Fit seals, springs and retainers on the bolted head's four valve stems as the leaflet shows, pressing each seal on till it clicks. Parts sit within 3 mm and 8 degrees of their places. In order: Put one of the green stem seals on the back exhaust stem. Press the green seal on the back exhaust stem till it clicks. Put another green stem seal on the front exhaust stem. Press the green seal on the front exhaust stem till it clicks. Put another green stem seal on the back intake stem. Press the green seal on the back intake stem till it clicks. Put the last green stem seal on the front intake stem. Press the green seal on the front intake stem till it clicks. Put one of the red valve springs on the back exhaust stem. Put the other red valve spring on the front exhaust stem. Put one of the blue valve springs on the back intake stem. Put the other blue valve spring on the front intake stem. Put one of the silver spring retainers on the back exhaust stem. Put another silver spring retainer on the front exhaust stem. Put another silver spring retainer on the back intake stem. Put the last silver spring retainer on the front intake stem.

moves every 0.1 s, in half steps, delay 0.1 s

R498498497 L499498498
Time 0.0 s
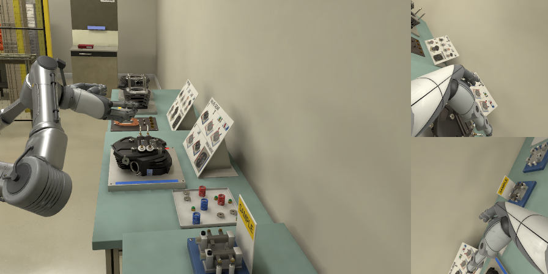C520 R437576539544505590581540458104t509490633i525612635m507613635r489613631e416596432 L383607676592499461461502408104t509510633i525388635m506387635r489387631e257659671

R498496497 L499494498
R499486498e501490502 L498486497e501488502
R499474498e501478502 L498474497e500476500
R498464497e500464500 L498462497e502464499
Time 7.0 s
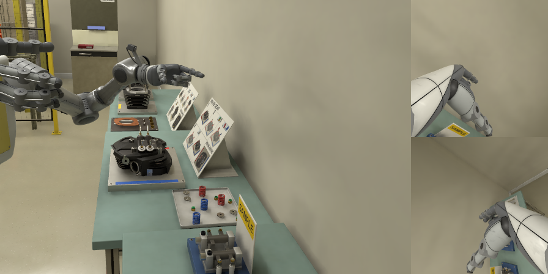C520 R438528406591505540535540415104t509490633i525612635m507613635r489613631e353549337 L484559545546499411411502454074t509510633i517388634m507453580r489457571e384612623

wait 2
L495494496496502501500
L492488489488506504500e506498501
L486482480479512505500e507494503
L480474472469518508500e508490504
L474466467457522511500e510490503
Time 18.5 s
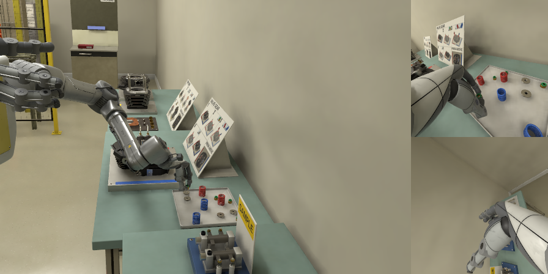C520 R438528406591505540535540416104t509490633i525612635m507613635r489613631e353549337 L488672588531595491463503407003t517463622i518435624m507453575r489456566e402599624

L429430563494500499500e431390544
L430436567494502499500e406414537
L430442574494502499500e375462528
L430446581494502499500e351504515
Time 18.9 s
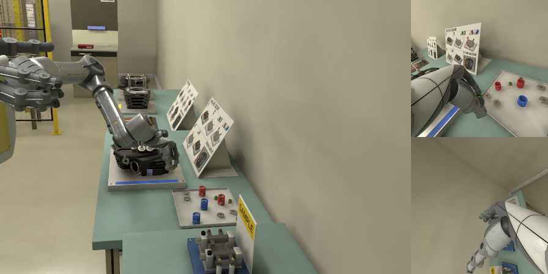C520 R438528406591505540535540416104t509490633i525612635m507613635r489613631e353549337 L474658601531594487462500407003t517463622i518435624m507453575r489456566e388577633

L433450589493500497500e341532500
L435454595492500496500e342546485
L438458598492502496500e355548473
L440462602492502496500e375546466
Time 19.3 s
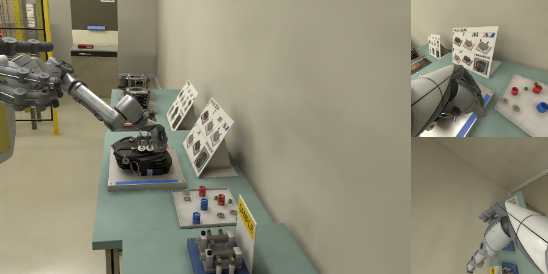C520 R437528406591505540535540415104t509490633i525612635m507613635r489613631e353549337 L461648619532593481461495408003t517463622i518435624m507453575r489456566e357581634

L444466604489502495500e397544463
L447470604489502495500e422544462
L451472606489502495500e444542466
L454476608487502495500e466544473
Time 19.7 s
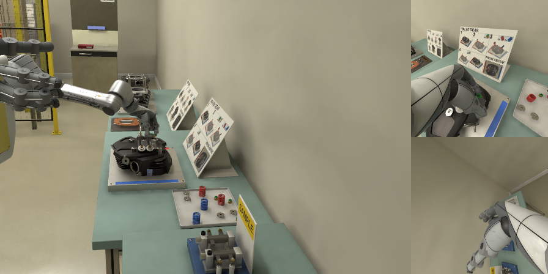C520 R438528406591505540535540416104t509490633i525612635m507613635r489613631e353549337 L450641640533590473459488410003t517463622i518435624m507453575r489456566e335589627

L458478611485504496500e488546479
L462482613485504496500e510548486
L466486615485504496500e534550493
L469492615485504496500e553544502
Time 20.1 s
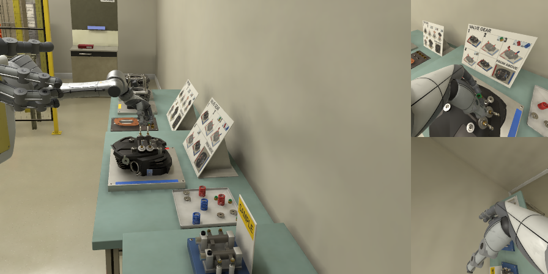C520 R438528406591505540535540416104t509490633i525612635m507613635r489613631e353549337 L443637663535585462456479413003t517463622i518435624m507453575r489456566e331598623

L474500615482504496500e563516516
L478506614482504496500e572486529
L486514611485504496500
L490524600489504498500
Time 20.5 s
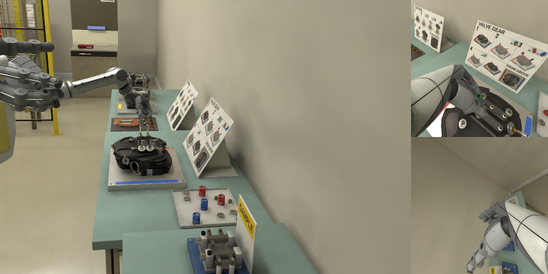C520 R438528406591505540535540416104t509490633i525612635m507613635r489613631e353549337 L438638686537577449452469418003t517463622i518435624m507453575r489456566e344602626

L495534562494502499500
L500538527
L500532503
L498518494
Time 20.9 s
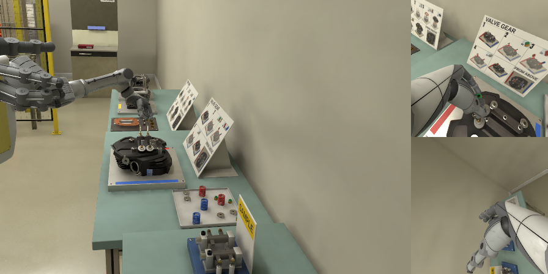C520 R438528406591505540535540415104t509490633i525612635m507613635r489613631e353549337 L438645697537574444450465421003t517463622i518435624m507453575r489456566e359599630

hold
L499502498
hold
hold
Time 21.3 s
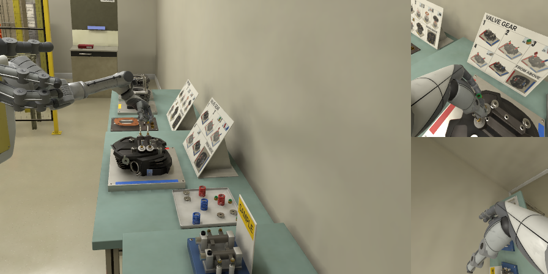C520 R438528406591505540535540415104t509490633i525612635m507613635r489613631e353549337 L438647696537575445450466420003t517463622i518435624m507453575r489456566e359600629

hold
L496496498
hold
hold
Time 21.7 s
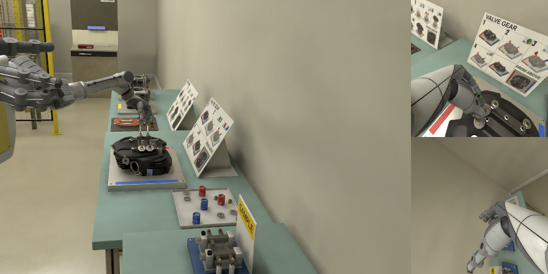C520 R438528406591505540535540415104t509490633i525612635m507613635r489613631e353549337 L438647696537575445450466420003t517463622i518435624m507453575r489456566e359600629

Lt499497499
Lt499497499
Lt499497499
Lt499497499
Lt499497499
Lt499497499
Lt499497499
Lt499497499
Lt499497499
Lt499497499
Lt499497499
Lt499497499
Lt499497499
L496500498t499497499
L495504493t499497499
L497510490t499497499
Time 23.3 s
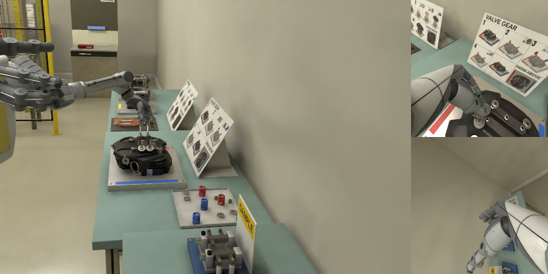C520 R438528406591505540535540415104t509490633i525612635m507613635r489613631e353549337 L438647696537575445450466420003t517463622i518435624m507453575r489456566e359600629

L499512488497500500500t499497499
L499512491t499497499
L498510494500500500500t499497499
L498508494t499497499
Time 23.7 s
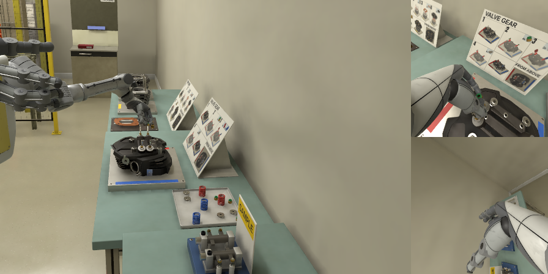C520 R438528406591505540535540415104t509490633i525612635m507613635r489613631e353549337 L438650694537574444450465421003t517463622i518435624m507453575r489456566e358602628

Lt499497499
L498500497t499497499
Lt499497499
Lt499497499
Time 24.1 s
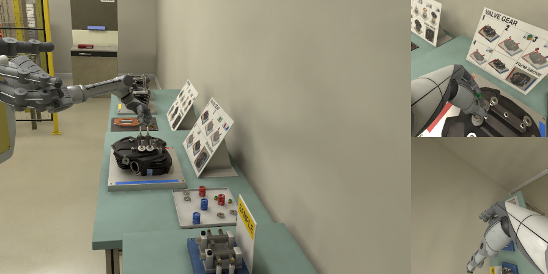C520 R438528406591505540535540415104t509490633i525612635m507613635r489613631e353549337 L438651694537575445450466420003t517463622i518435624m507453575r489456566e358603628

Lt499497499
L498500497t499496498i501505498
L498508494t500491497i502509496m500500499r500500499
L499516488t500486495i503514493m500499497r500499498
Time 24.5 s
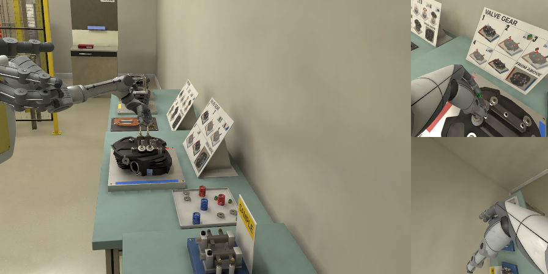C520 R438528406591505540535540415104t509490633i525612635m507613635r489613631e353549337 L439651694537575445450466420003t517463622i518435624m507453575r489456566e358603628

L500522486t500484494i503515492m500500497r500499497
L500522486t500485495m500500497r500499497
L499518488t500485495m500500497r500499497
L497512490t500485495r500499497
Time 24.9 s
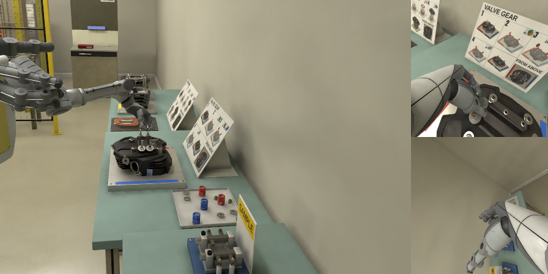C520 R438528406591505540535540415104t509490633i525612635m507613635r489613631e353549337 L439656691537575445450465420001t518462622i520436623m507453571r489454563e357606626

L497508492t500485494m500499498
L497506495t500489496i501512495
L498504497t500496499i500504499m500500501r500500501
Lt500501500i500499500
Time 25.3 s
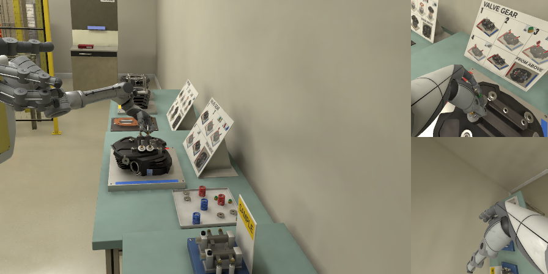C520 R438528406591505540535540415104t509490633i525612635m507613635r489613631e353549337 L439658690537575445450466420002t518462622i520436624m507452569r489453561e356608625

hold
Lt500501500
Lt500501500i500499500
Lt500502500i500498500
Li500498499
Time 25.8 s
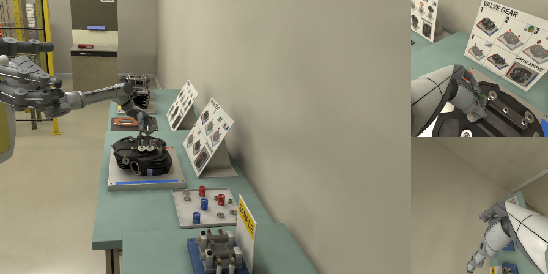C520 R438528406591505540535540415104t509490633i525612635m507613635r489613631e353549337 L439658690537575445450465420005t517464622i520434624m507452570r489453562e356608625

Lr500501501
Lt500501500i499500500m500501505r500502504
L497496500m500500506r500501506
L497492502t500501500i499500500m500500507r500501506
